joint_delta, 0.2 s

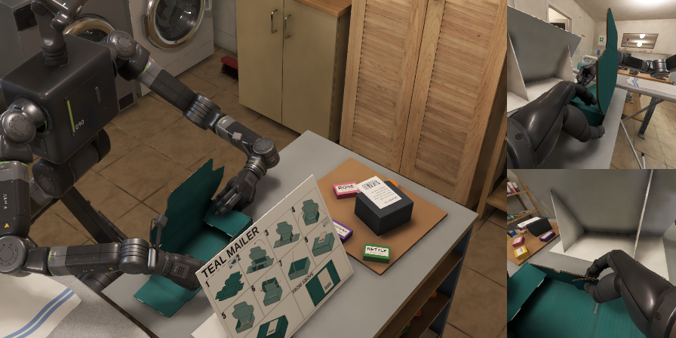R joints 41 45 -39 89 72 -42 41, 576 -182 909, 6 72 -69, 100 -8 0, 1, tips 16 38 123, 24 54 123, 9 53 123, -10 43 56, -22 42 51. L joints 45 20 -36 65 112 -74 -34, 485 13 918, -48 -66 -57, -54 74 -40, 49, tips 17 -11 124, 23 -72 125, 8 -78 126, -9 -38 58, -21 -39 56. Torso joints 304. Base. Camera 1258 -1154 2279, -37 66 -66, 88 48 -1

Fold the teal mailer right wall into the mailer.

R498497497497499500499499t501518493i498491496m497487493r500500500l501499500 L563480467458447475442496t500497500i500501500m499502499r500500501l500500500 B500500500
